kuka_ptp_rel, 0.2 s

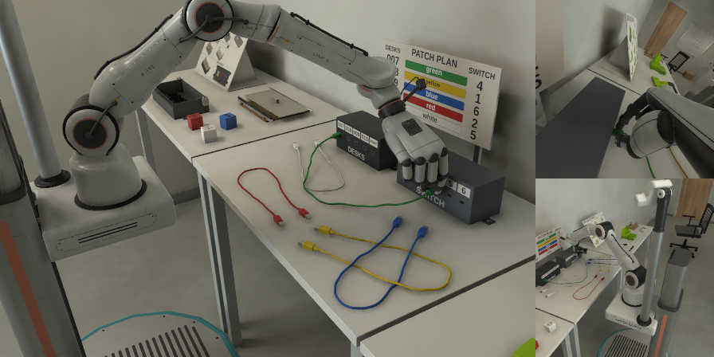R joints 18 47 74 -64 59 93, 739 -348 64, 17 -4 -99, -7 -100 3, 0, tips 23 53 176, 33 81 179, 9 64 88, -14 61 79, -31 59 72. Torso joints 488. Base. Camera -30 -1128 663, 36 81 -47, 89 -44 -7

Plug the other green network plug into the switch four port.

GRIP(0.5)
SET_thumb({thumb_x 0.5, thumb_y -1.1, thumb_z -0.1})
SET_index({index_x 0.6, index_y -1.8, index_z -2.0})
